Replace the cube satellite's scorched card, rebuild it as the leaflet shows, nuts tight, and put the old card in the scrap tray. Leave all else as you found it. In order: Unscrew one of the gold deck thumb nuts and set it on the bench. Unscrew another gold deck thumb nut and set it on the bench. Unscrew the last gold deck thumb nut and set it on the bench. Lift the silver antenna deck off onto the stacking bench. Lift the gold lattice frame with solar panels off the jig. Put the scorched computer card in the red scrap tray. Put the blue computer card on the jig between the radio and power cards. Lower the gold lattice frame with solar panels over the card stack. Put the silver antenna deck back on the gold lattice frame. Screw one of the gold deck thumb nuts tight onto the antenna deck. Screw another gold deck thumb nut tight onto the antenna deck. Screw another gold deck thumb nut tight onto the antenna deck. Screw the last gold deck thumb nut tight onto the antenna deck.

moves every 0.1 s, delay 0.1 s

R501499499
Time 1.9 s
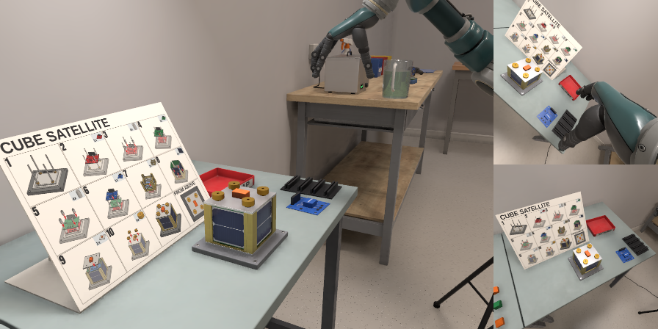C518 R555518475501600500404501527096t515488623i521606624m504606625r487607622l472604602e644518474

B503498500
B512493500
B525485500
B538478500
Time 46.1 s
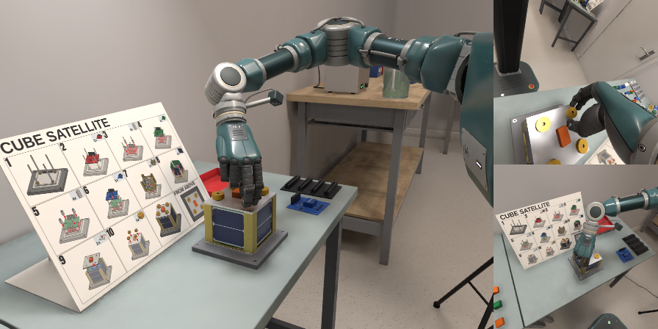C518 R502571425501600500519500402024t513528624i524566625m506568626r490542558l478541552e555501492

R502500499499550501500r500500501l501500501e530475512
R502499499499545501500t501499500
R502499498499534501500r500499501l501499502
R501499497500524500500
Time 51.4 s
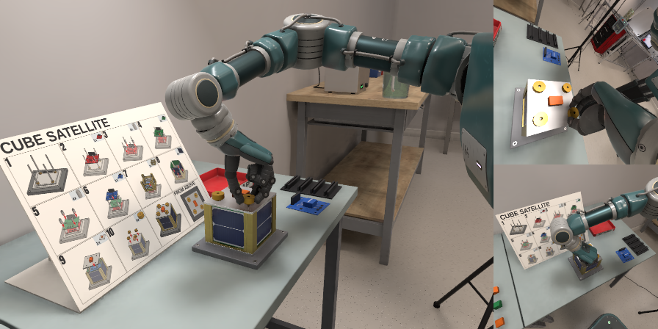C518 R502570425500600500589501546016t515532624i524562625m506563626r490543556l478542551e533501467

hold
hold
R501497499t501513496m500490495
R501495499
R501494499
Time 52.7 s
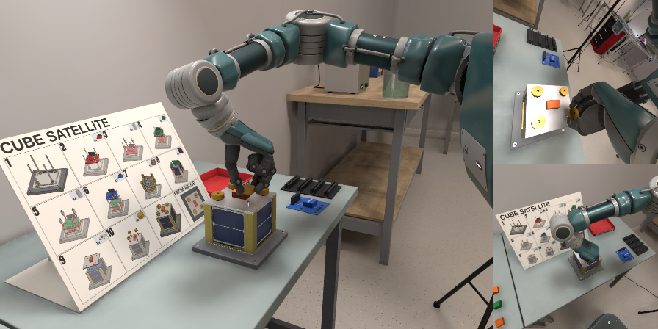C518 R502565426500600500592500540016t515531624i524562625m506562625r490543556l478542551e535498469

R514499542499550500500e535504545
R514505542499552500500e541507546
R513509539499553499500e544510543
R513511537500553499500t502515496i499495499e548511540
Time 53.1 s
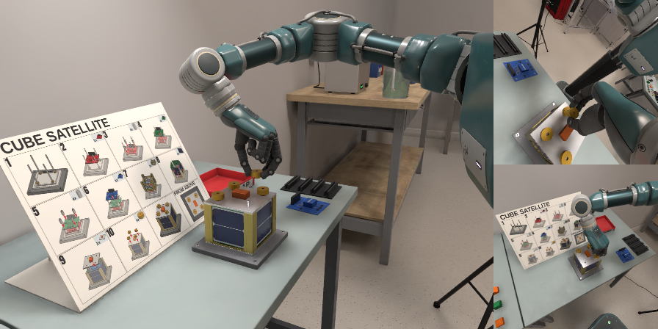C518 R507563442499600500597501477016t515531624i524562625m506562625r490543556l478542551e548499486

R512514535500553500500e552512537
R512517534500553500500e555512533
R511523531500553500500e556514528
R510527528500553500500e556515523
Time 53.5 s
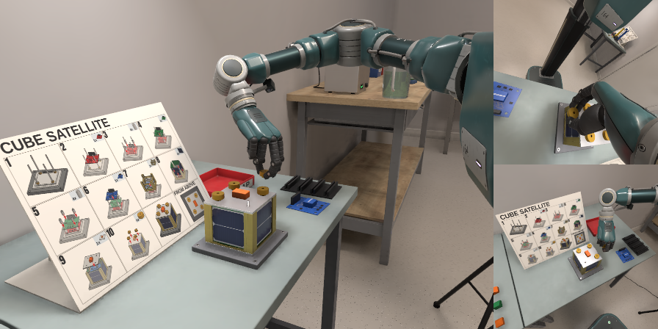C518 R512569456500600500556500417016t516531625i524562625m506562625r490543556l478542551e569503500

R508534524500553501500e554516518
R507539520500552501500e549516513
R505543513500548501500t499514495e539514508
R503543506500540501500
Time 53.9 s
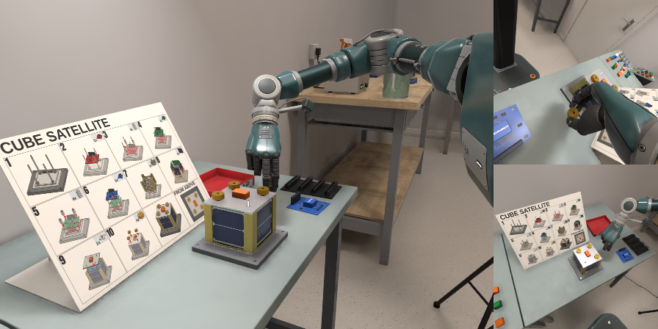C518 R515583467501600500485500401016t516531625i524562625m506562625r490543556l478542551e591509508

R501536501500524501500
R501526499
R500514499
R501506499500500500500t500511497i499496499m500494497
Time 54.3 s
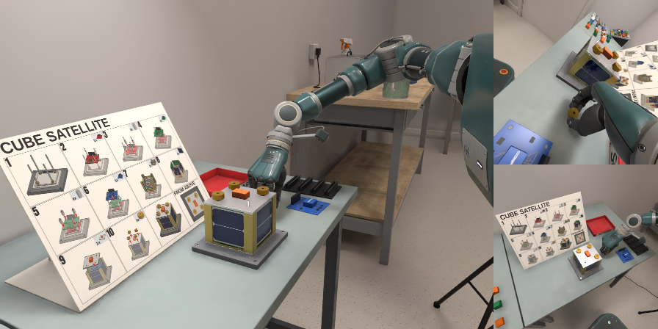C518 R516597469500600500449500414016t516531624i524562625m506562625r490543556l478542551e596513509

R501501499t500504499i500499499m500498499
Rt500499500i500501500m500501500
Rt500499500i500501500m500501500
Rt500498500i500502500m500501500
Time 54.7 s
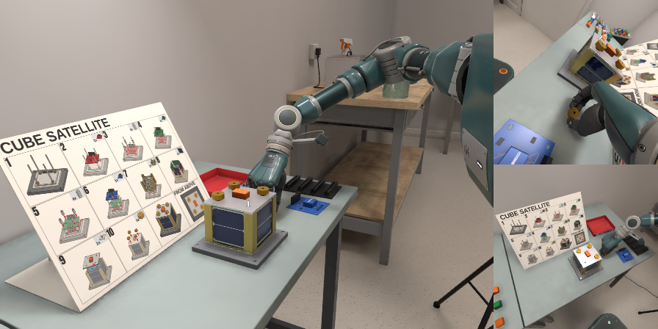C518 R516599469500600499449500414019t515530624i524563625m506564625r490543556l478542551e596513509

Rt500497500i500503500m500502500
Rt500495500i500504500m500504500
Rt500495500
Rt500495500
Rt500495500
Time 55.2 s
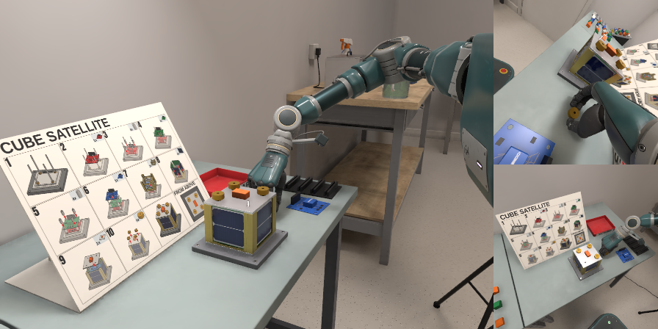C518 R516599469500600500449500414026t515527624i524567625m506568625r490543556l478542551e596513509

hold
hold
Rt500499501r500497510l501497509
Rt500506500i499498500m500497499r500497509l501497508
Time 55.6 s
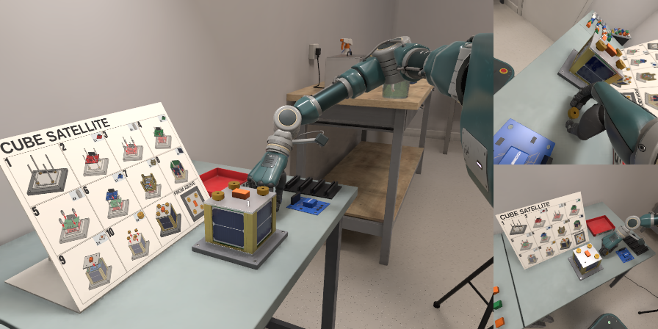C518 R516599469500600500449500414030t515523624i524568625m506568625r490543556l478542551e596513509

Rt501512498i499495499m500495498r500499504l500499503
Rt500501500i500502500m501501500r500500502l500500502
R500494498500501500500t499497501i501503501r500500502
R500482498500503500500
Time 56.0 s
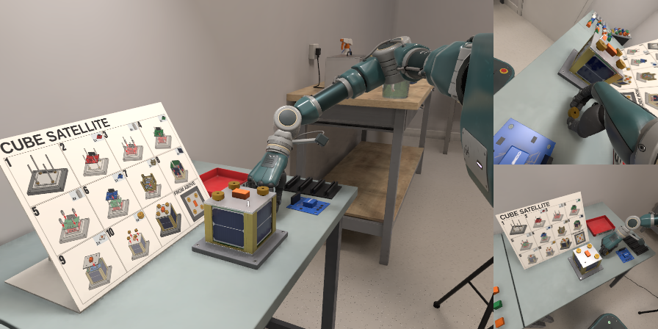C518 R516599469500600500449500414020t516530623i523565625m506566624r490541564l478539557e596514509

R500471498500512501500e520498502
R500467497500524501500
R500468497500533500500
R498470495500536500500
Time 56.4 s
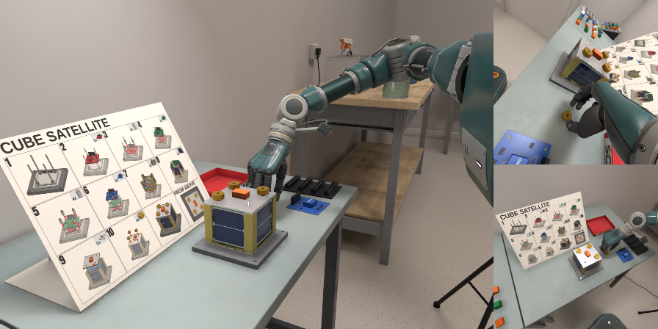C518 R516590469500600500435500424028t515525625i524568626m507569625r490541566l479539559e603512509

R496474493500536500500
R496476492500535499500
R495477492499535499500e501502501
R494478492499536500500e493501500
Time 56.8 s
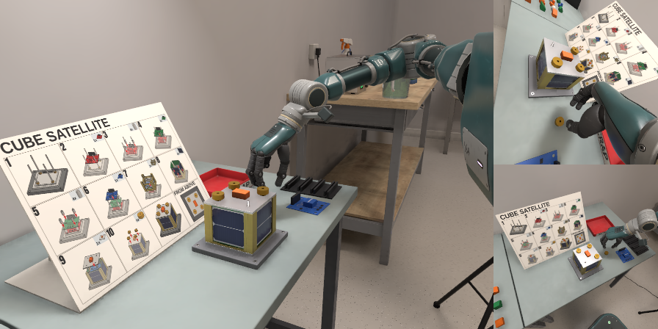C518 R515579467500600500407501463028t515525625i524568626m507569625r490541566l479539559e609511509

R493479491500538500500e482494500
R490478488500541500500
R487478485500546500500
R484479482500550499500
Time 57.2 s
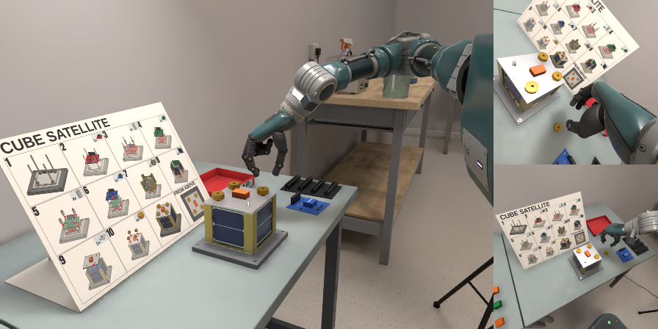C518 R511570464500600500401500515028t515525625i524568626m507569625r490541566l479539559e602509509

R481480479500553499500e420476478
R479482476500555499500e415477467
R477484474501555499500e418480458
R478490473501553498500e427476450
